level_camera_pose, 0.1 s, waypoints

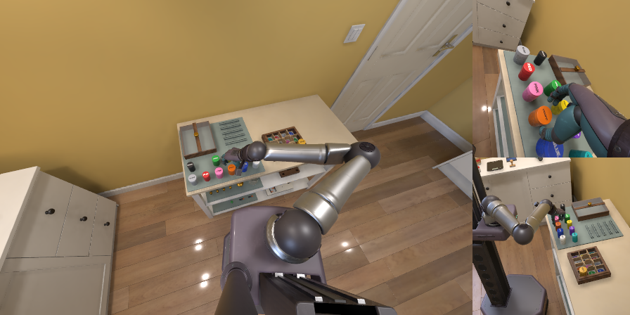R -23 726 387, 0 100 1, -86 0 51, 54, tips 15 12 124, 24 81 126, 6 81 125, -10 40 66, -21 39 59. Base. Camera 810, 0 86 52, 100 0 0
R494681347500600501414500551054t500500500i500500500m500500500r500500500l500500500 B500500500

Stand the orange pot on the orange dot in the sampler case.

R494686346500600500414500551041t500507500i500492500m500493500l499500500
